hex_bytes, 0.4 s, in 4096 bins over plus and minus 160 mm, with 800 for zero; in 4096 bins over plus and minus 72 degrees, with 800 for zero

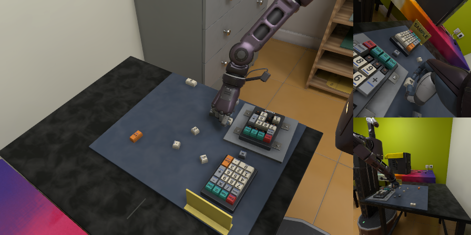R 116 612 556, 3 100 6, -52 7 -85, 7, tips 14 24 91, 15 51 92, 5 36 58, -8 35 51, -18 34 46. Base. Camera 665, -5 72 69, 100 6 0

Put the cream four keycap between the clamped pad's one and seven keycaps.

90280374486082B945F67800800800800800800800800800800800800800800800800800800
